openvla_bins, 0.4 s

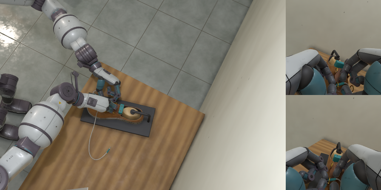R -168 49 1608, 23 18 96, 91 31 -27, 3, tips 24 41 133, 27 75 135, 8 54 93. L -158 35 1627, -1 99 17, -99 -3 13, 0, tips 25 -48 133, 28 -65 135, 9 -55 79. Base. Camera 1613, 5 -34 -94

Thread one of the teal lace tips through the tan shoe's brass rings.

124 137 111 128 128 128 7 128 128 128 128 128 128 128 128 128 132 120 136 163 138 132 0 127 126 127 128 129 128 128 128 128 128 128 128
